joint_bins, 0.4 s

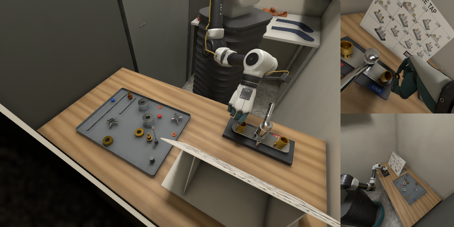R joints 16 12 92 -18 -86 52, 489 -392 88, 0 0 -100, 57 -82 0, 8, tips 18 31 106, 18 62 108, 7 45 65, -10 42 57, -22 41 52. Torso joints 448. Base. Camera 710 -798 589, -59 27 -76, 47 88 -4

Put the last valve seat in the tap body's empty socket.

132 124 115 124 135 132 0 128 128 128 128 128 128 128 128 128 128 128 128 128 128 128 128 128 128 128
